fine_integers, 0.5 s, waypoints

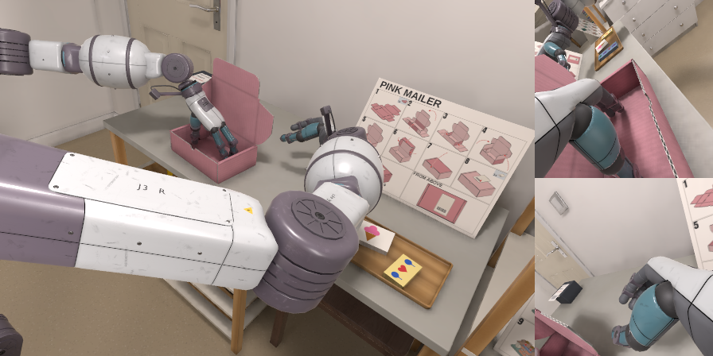R 905 -170 122, -14 87 -47, 99 14 -4, 41, tips 21 27 153, 30 89 154, 6 89 155. L 780 36 30, 13 2 -99, -10 100 0, 116, tips 21 11 153, 30 -125 155, 6 -127 155. Base. Camera 135 -665 641, 64 47 -60, 64 -76 9
90513,-17033,12196,-14457,-16220,-8235,4123,2112,2706,15323,2973,8879,15443,593,8859,15453,77975,3599,2964,-1476,30070,138,11648,2103,1074,15271,2986,-12510,15506,587,-12718,15455,0,0,0

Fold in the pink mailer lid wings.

90507,-13840,12035,-14587,-16113,-8204,4112,2152,2667,15356,2968,8822,15468,596,8877,15460,77961,3673,1112,-1491,30018,111,11569,2106,1087,15307,2985,-12729,15400,583,-12760,15444,-1,-8,-1
